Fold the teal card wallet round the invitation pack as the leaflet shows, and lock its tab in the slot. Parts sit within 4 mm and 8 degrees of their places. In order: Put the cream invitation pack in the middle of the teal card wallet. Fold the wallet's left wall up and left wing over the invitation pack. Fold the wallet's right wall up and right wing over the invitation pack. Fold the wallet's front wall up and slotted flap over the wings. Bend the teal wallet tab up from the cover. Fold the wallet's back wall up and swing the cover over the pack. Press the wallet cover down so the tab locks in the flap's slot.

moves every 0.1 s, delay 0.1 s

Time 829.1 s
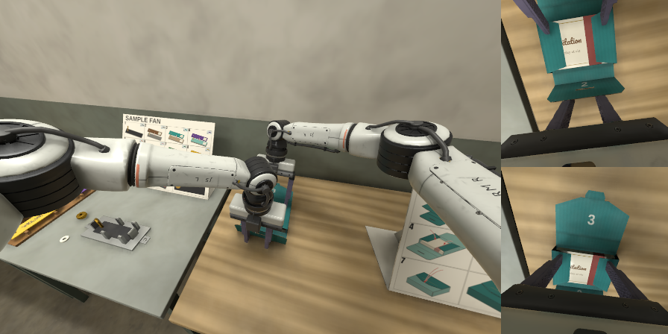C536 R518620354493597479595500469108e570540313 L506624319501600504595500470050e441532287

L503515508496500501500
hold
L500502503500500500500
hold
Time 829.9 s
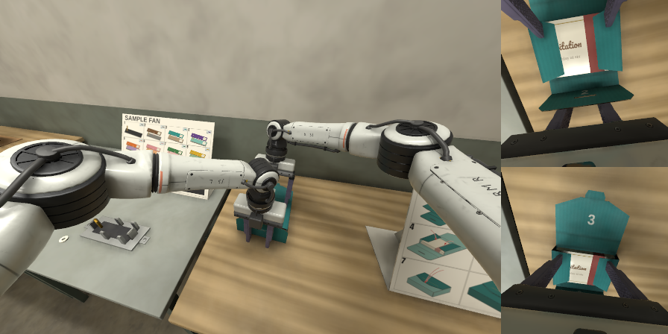C537 R517620353493597478595500469108e570539313 L506627321500600500595500470038e444535287

L501496504
L502494503501500499500
L502493503502500499500
L502493504504500499500
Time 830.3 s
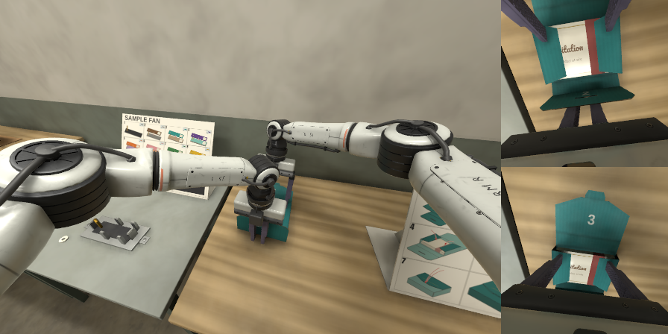C537 R517620353493597478595500470108e570539313 L506625322501600501595500470020e444534287

L502493505505500499500
L502494507505500498500
L502494508506501498500
L502496507506507497500
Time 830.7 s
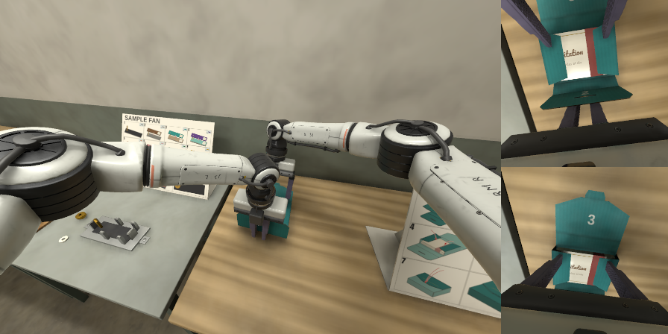C537 R517620353493597478595500470108e570539313 L507621324503599510595500470020e442530286

L502498506505513497500
L502499507504516497500
L503501507505517497500
L503502506505517497500
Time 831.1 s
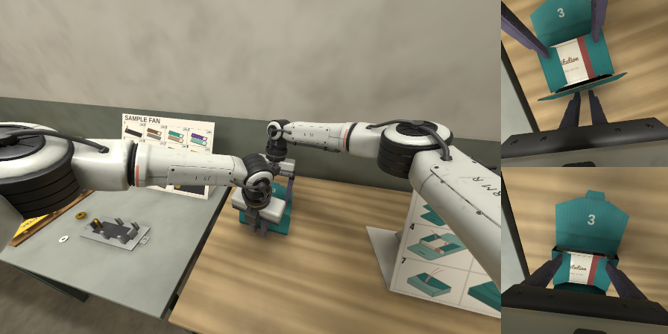C537 R517620353493597478595500470108e570539313 L508620326510598516587499450020e437530286

L502502503505517498500
L501500501506517498500
L501497500506517498500
L501495502506517498500
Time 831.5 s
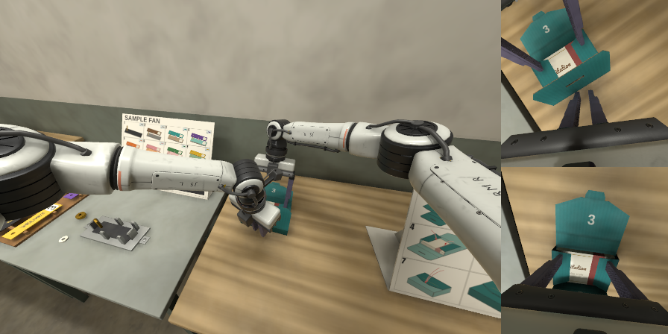C537 R517620353493597478595500470108e570539313 L508620326517596521571503430020e431530285

L502494505507516498500
L503492511507516499500
L505492516507516500500
L505495514508516500500
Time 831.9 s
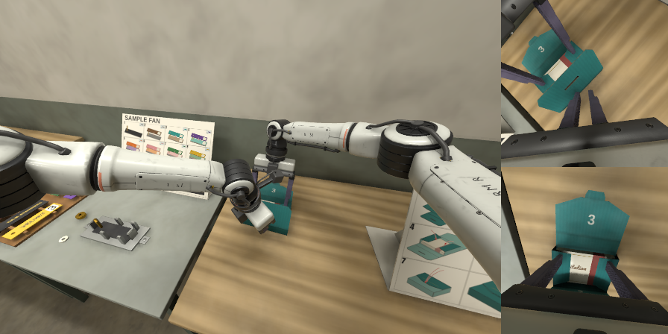C537 R517620353493597478595500470108e570539313 L510616329525593526552510415020e427529285

L503499509508516499500
L501501505508516500500
L501502504508515500500
L501502503509515500500
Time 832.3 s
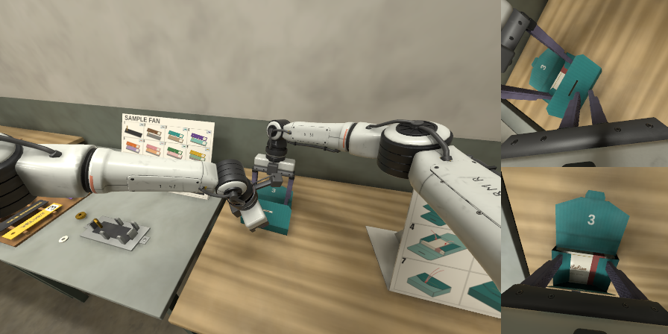C537 R517620353493597478595500470108e570539313 L510616332532590531531521407020e424530284

L501503503509516500500e493499498
L501504502509516501500
L501504501509515501500
L500504501509515501500
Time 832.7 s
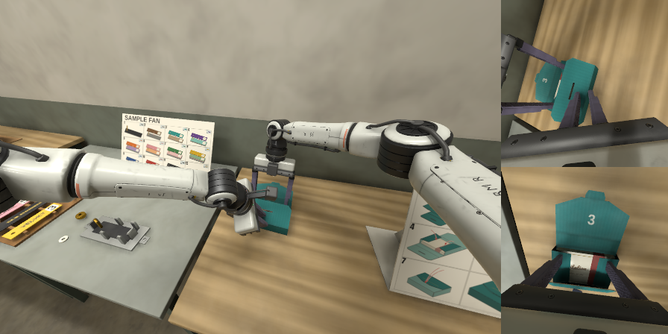C537 R517620353493597478595500470108e570539313 L511616332539585536508535407020e420530283

L500505501510515501500
L501505501510515502500
L501505501510515502500
L502505502510514502500
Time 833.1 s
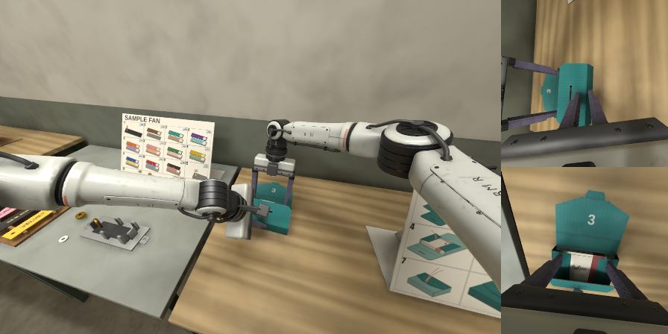C537 R517620353493597478595500470107e570539313 L511617332546579540484552416020e417531282

R501512499 L502505503510513502500
R501506499 L502505504506508501500
R501500499
R501493499 L501504503
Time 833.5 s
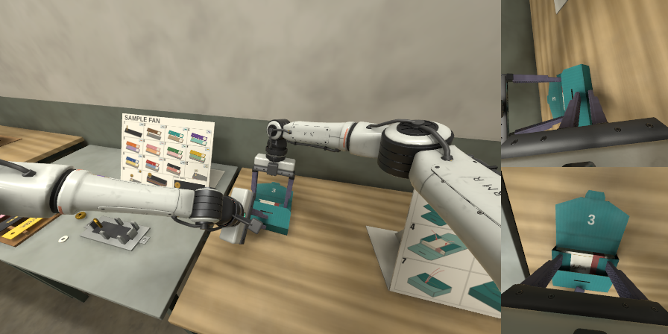C537 R518619353493597478595500470107e571539312 L511618332549577541475558422020e415533281

R501486500 L500505502
R502480505500501500500
R505477512501504499500 L500504501499500500500
R509482516503508497500 L500504501
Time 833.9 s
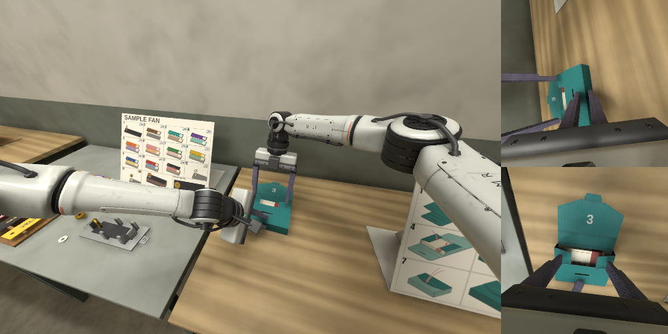C537 R519611355493597478594499467108e571535312 L511619332549577541475558422020e415533281

R513489517504512495500
R515493517504514495500
R515495516505514495500e502491499
R514496516505514495500e502491498
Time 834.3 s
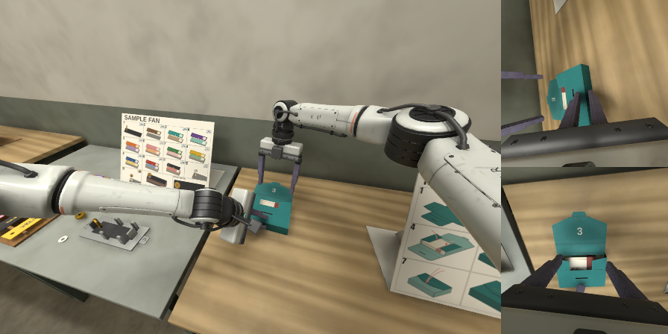C537 R526607363497599487585495447108e571531312 L511619332550577541475558422020e415533281

R513496515505514496500
R511497513504511497500
R508499509503508498500
R504500506502505499500
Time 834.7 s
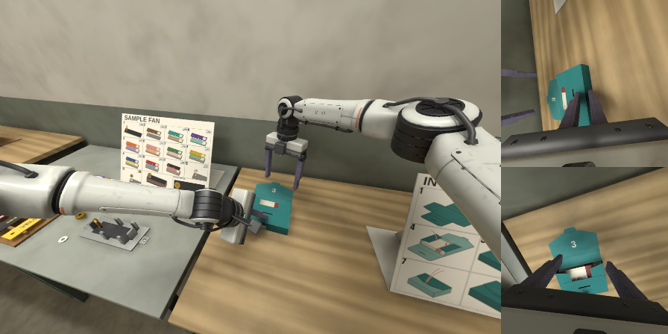C537 R529606367499600492576495435108e572530311 L511619333550576541475558422020e415533281

R503500504501503499500
hold
hold
hold
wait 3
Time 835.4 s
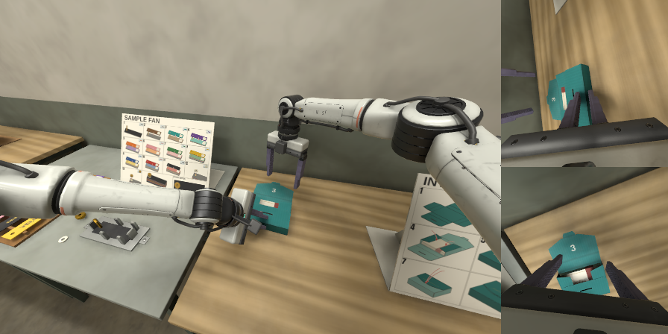C537 R530606368500600493574495433108e572530311 L511619333550576541475558422020e415534281

R500500500
R500499499
hold
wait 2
R503506504501503499512 L500504501
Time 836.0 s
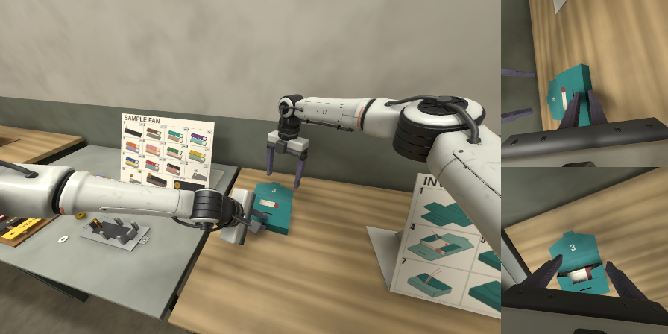C537 R530605368500600493574495433108e572529311 L511619333550576541475558422020e415534281

R508512509502506499500 L500505501
R513519514503509498500
R517523518504511497500
R517526519505512497500
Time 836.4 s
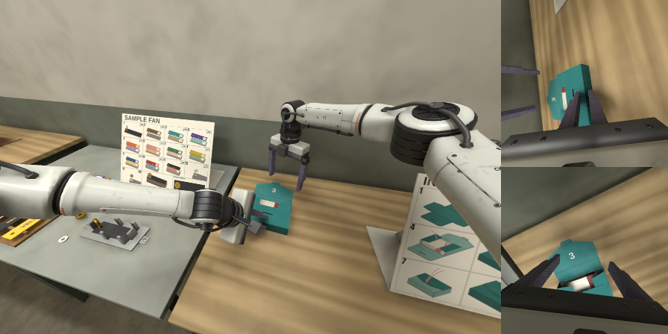C537 R535613373503600497565496424120e572533312 L511619333550576541475558423020e415534282

R516526519505512497500
R512524514503509498500
R506521507502505499500
R502517503
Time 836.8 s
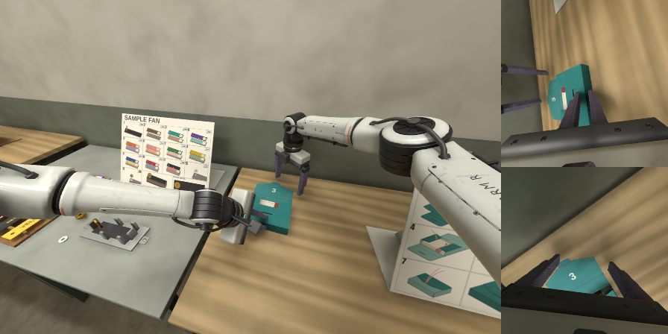C537 R540624379505600502554498416120e570539312 L511619333550576541475558423020e415534281

R501512501
R500508501
R500506501
R500504500
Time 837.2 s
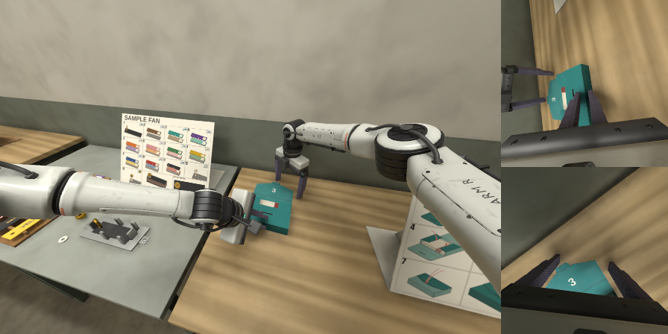C537 R540626379505600502554499416119e569541313 L511619333550576541475558423020e415534282

R500503500
hold
hold
hold
R499502497
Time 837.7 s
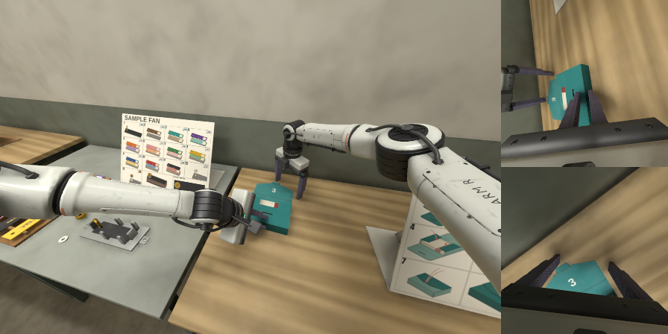C537 R540627379505600503554500416120e570541313 L511619333550576541475558423020e415534282

R498502494
R498501494
R498500496
R499498498
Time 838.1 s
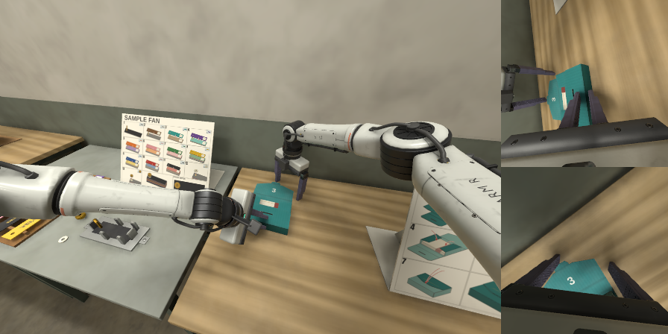C537 R540627378506600503553499415120e571540312 L511619333550576541475558423020e415534281

R499497499
R500498501
R501500504
R501502503
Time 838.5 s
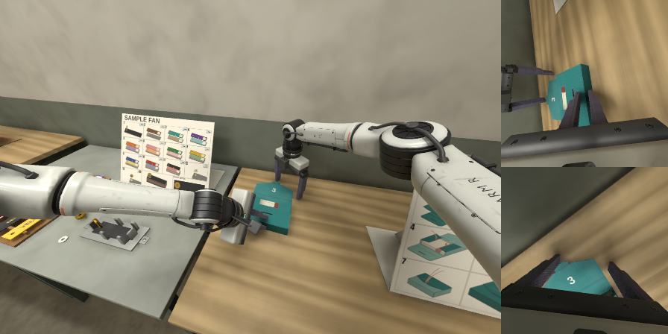C537 R540626378506600502554499416120e570540312 L511619333550576541475558423020e415534282

R500504501
R499503499
R499500497
R499499497
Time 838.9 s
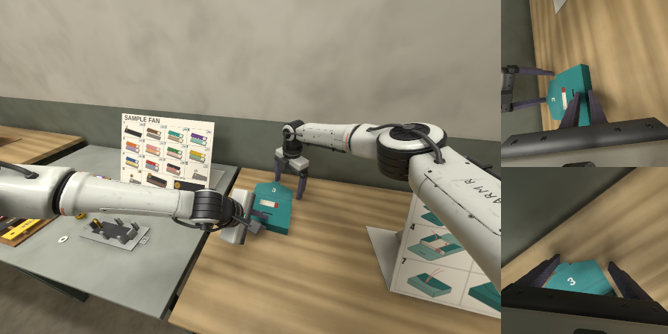C537 R540626378506600502554499416120e571540312 L511619333550576541475558423020e415534281

R499498497499500500500
R499498495
R498498494
R498500494
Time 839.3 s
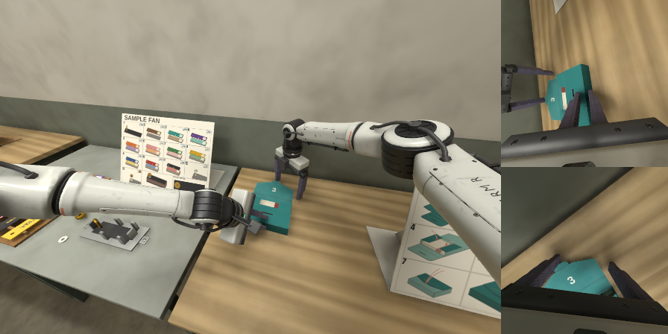C537 R540625377506600503552499415120e572539312 L511619332550576541475558423020e415534281

R497501493
R497501492
R496501490
R495501489
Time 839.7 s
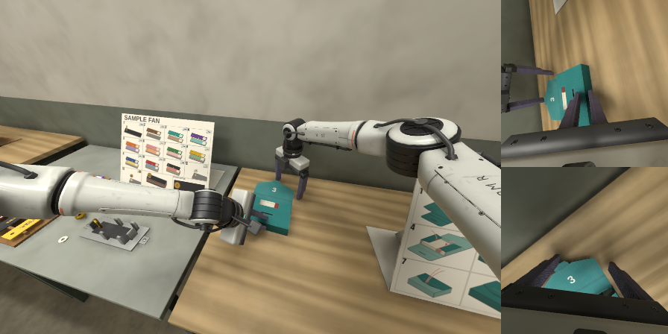C537 R540624376506600504551500414121e573538312 L511619332550576541475558422020e415534281

R495502488
R495505487
R498504494
R499505497
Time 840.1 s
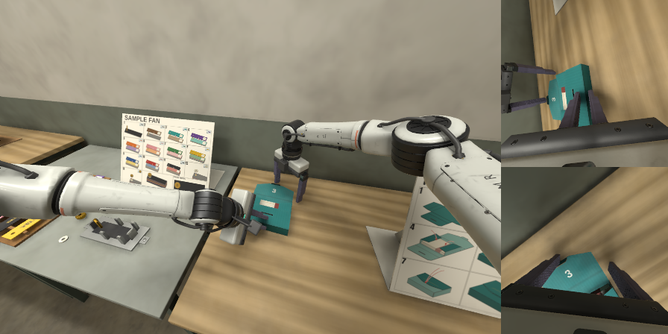C537 R538625373506600502553499415120e575537312 L511619332550576541475558422020e415534282

R500507499
R500507500
hold
R502500503
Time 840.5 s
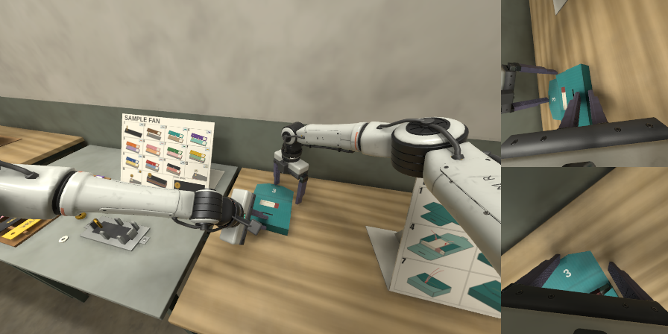C537 R538626373505600502554499416119e575538312 L511619333550576541475558422020e415534282

R502496506
R503496509
R503499510 L499505502
R502504507
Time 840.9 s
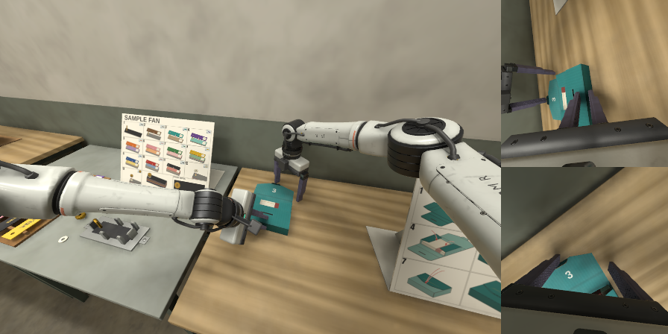C537 R539625376505600501554498416120e573538312 L512619332550576541475558423020e415534282

R501508503
R500507501
hold
hold
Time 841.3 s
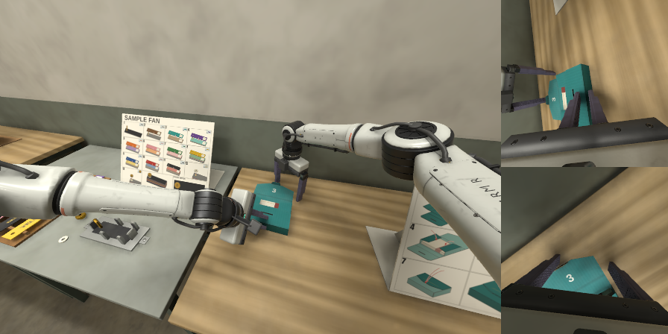C537 R539626376505600502554499416119e572540312 L511619333550576541475558423020e415534282

L499505502499499501500
hold
R499502498
R498502494
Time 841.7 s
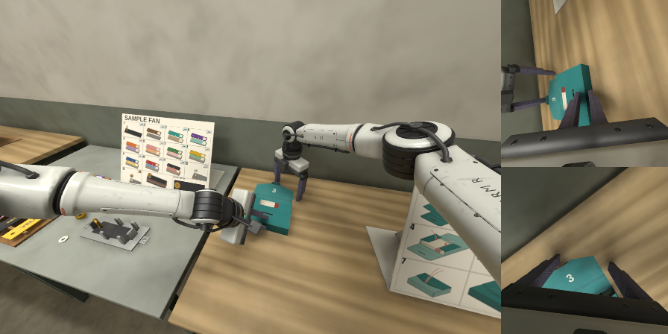C537 R539626376505600502553499415120e572539312 L511619333550576541475558423020e415534282

R498501493
R499500496
R500498498
R500497498
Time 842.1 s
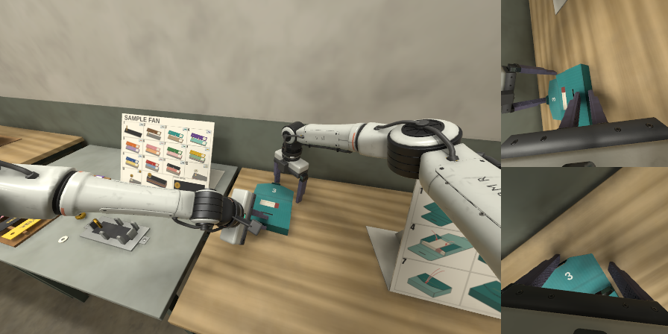C537 R539626374506600502553499415120e574538312 L512619332550576541475558423020e415534281

R500497500
R501499503
R502501504
R501504502
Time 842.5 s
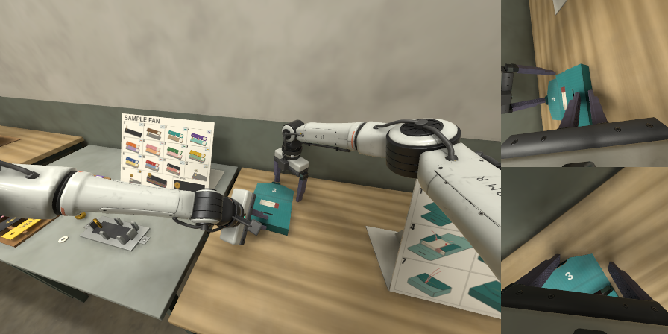C537 R539625375506600502553498416120e573539312 L512619332550576541475558423020e415534282

R500505499
R499504497
R499500497
R499496496498500500500
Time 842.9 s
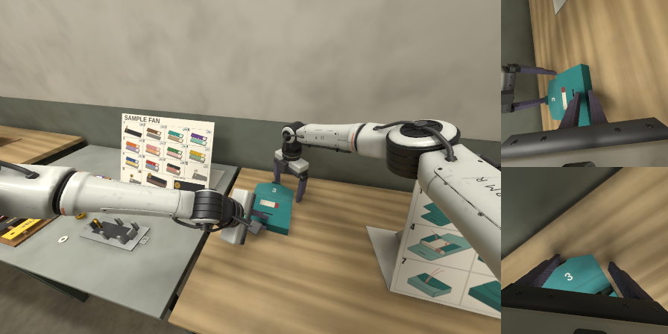C537 R539626374506600502553499415120e574539312 L511619332550576541475558423020e415534281

R499493496496499501500
R498490496495499501500
R498489495495499501500
R498488494495499501500
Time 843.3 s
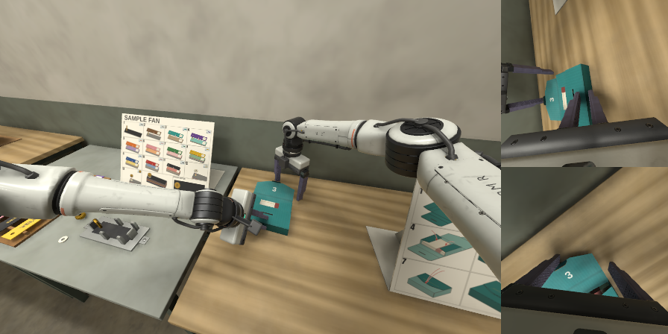C537 R539621373504600497553495415120e572538312 L511619332550576541475558423020e415534281

R498487493494499501500
R497486492494499502500
R497486490494499502500
R496486488494498501500
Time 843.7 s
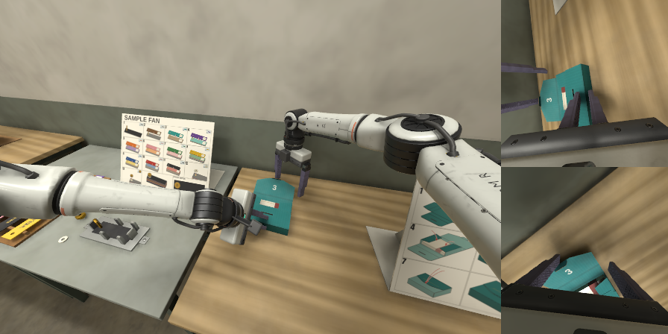C537 R538615371501600491553492415120e572536312 L511619332550576541475558423020e415534281

R496488487495498501500
R496489487
R496496487499499500500e508490498
R496508488501499499500
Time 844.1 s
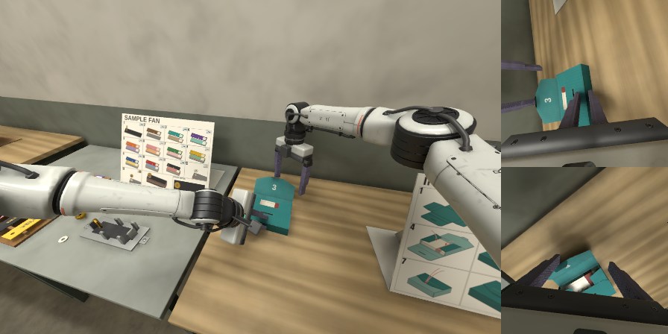C537 R536611367501599488554490416120e574532311 L511619332550576541475558423020e415534282

R497517489503500498500
R497520490503500498500
R497519490503499499500
R497519490504499499500
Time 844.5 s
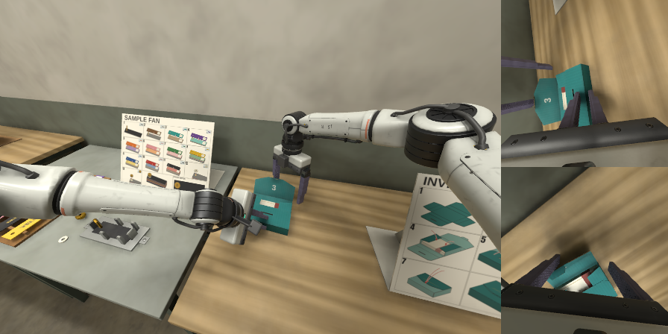C537 R535618362503600494554493416120e579532310 L511619332550576541475558423020e415534282

R497519490504500499500
R497518490504500499500
R497515492503500499500
R498510495503500499500
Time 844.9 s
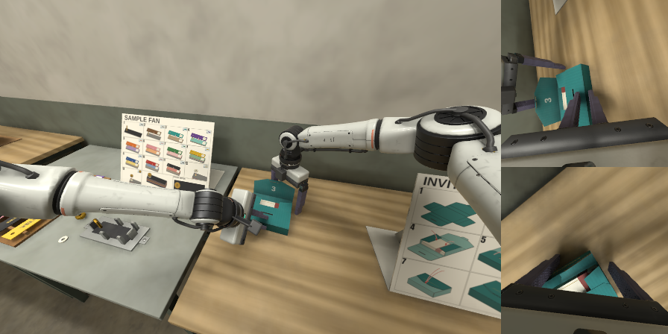C537 R533626358505600500553497415120e582533309 L511619332550576541475558423020e415534282

R499506497
hold
hold
hold
R499501497
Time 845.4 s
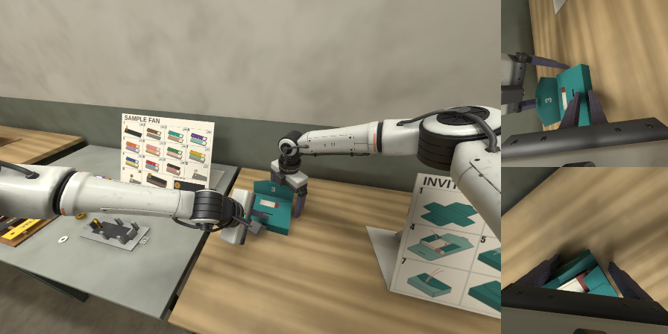C537 R533627357505600502553499415120e582532309 L511619332550576541475558423020e415534282

R498501495
R499498496
R500496498
R500494498498499500500
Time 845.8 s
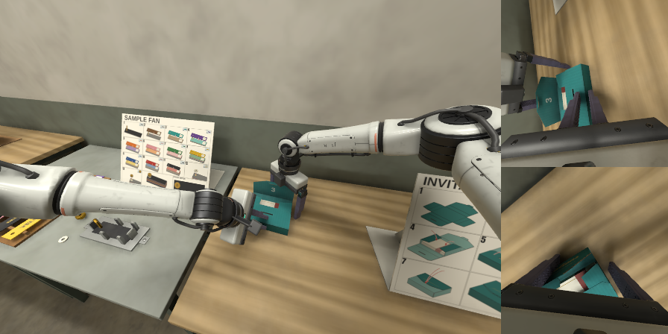C537 R533626356505600502553499415120e583532309 L512619332550576541475558423020e415534281

R499492498497499500500
R499491497496499501500
R499491496496500501500
R499491496495500501500
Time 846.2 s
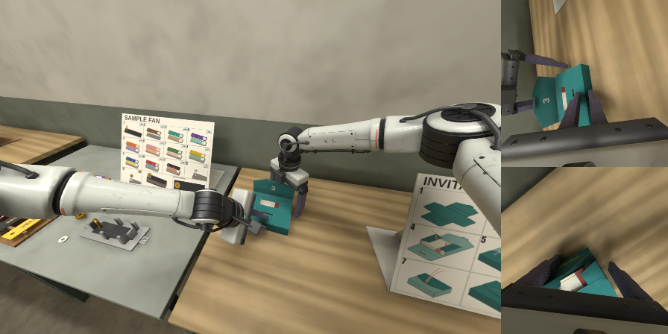C537 R533623354504600498554496416120e583531309 L512619332550576541475558423020e415534282

R498491495494500502500
R498493495494500502500
R497496493495499502500
R497498492
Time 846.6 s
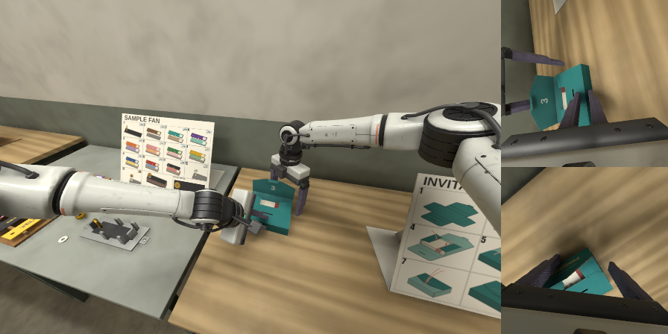C537 R532619352502599490553490416120e582531309 L511619332550576541475558423020e415534282

R497499491
R498501493
R499502495
R500499498
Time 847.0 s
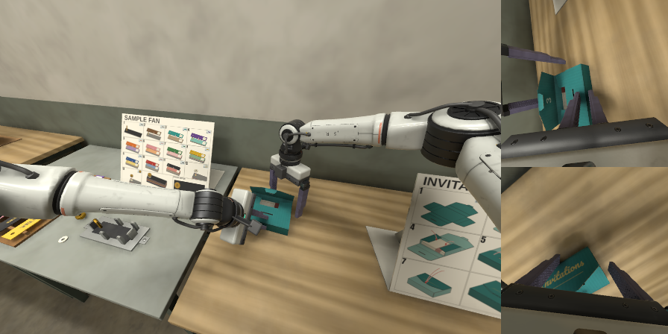C537 R531619349501599489554490416120e584530309 L512619332550576541475558423020e415534282

R500495500
R499493499
R498492498
R498493495500500500500
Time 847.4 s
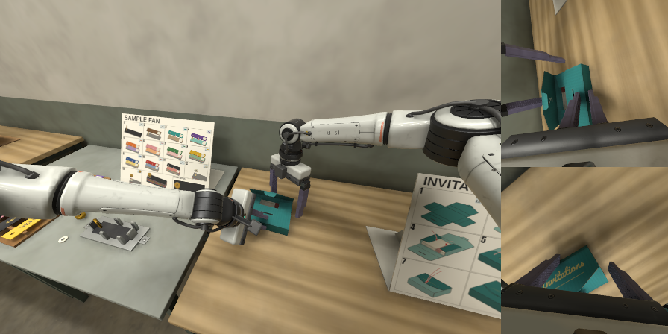C537 R531616348502599489554490416120e584529308 L511619332550576541475558423020e415534282

R498495493501500499500
R497495490503500499500
R496494488504500499500
R496494486504500499500
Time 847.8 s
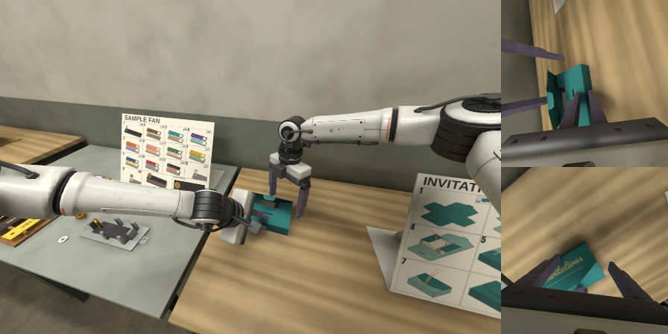C537 R529613345503600492554492416120e586526307 L512619332550576541475558423020e415534282

R496495486504500499500
R496499488503500499500e501491497 L499504501
R497503491503500499500 L499503501
R498506493503500499500 L498503500
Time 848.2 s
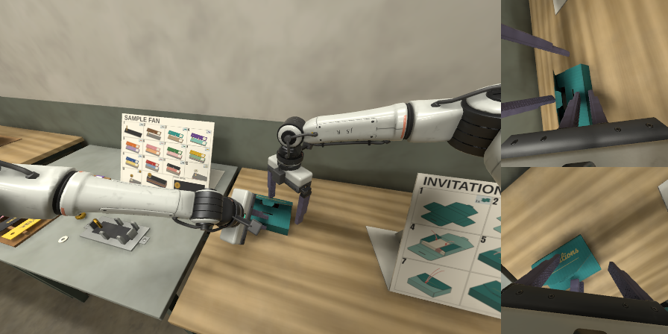C537 R528612339504600499553496415120e588522305 L511619332550576541475558423021e415533281

R499507496502500499500 L498503499
R499507498 L498503498
R499506498 L498503497
R499504499 L498504498
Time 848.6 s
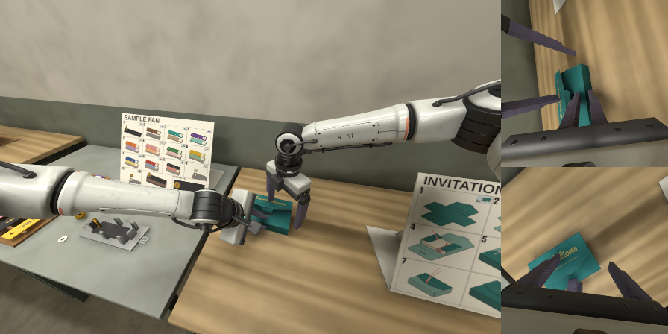C537 R527614337506600501553498415120e587522305 L511619332550576541475558423020e415534281

R500503499
R500502499
hold
hold
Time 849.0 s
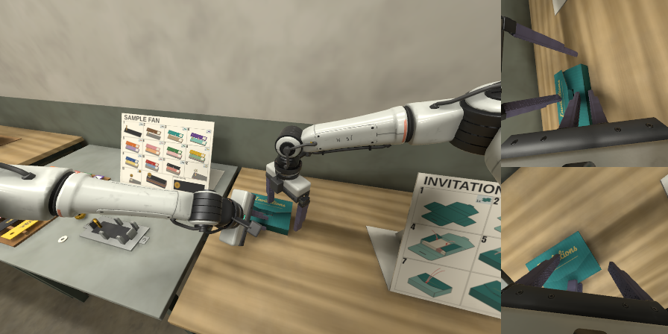C537 R527615337505600501553498415120e587523305 L511619331550576541475558423020e414534281

hold
hold
L499505500
L499505501
R500502500
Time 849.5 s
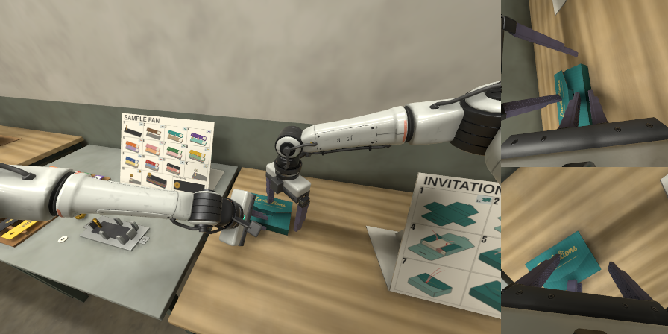C537 R527615337505600501553498415120e587523306 L511619332550576542475558423020e415534281

R500503500
R500503501 L499504501
R500503501
L499504502
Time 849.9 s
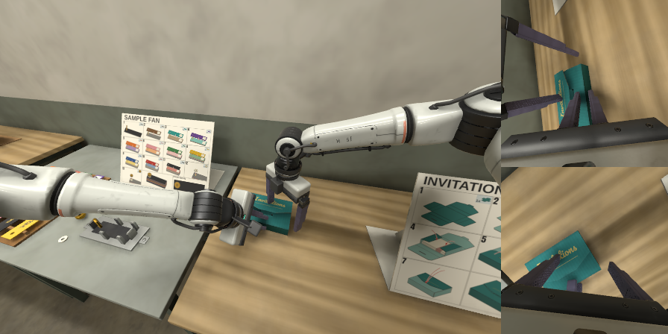C537 R527616337505600502553499415119e587523306 L511619332550576541475558423020e415534281

R500503500
L499505502
R500504500
hold
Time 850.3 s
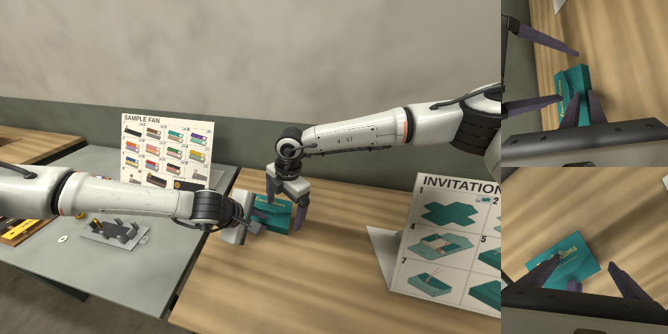C537 R527616337505600502553499415119e587523306 L511619332550576541475558423020e415534282

hold
R500503499499499499500
hold
hold
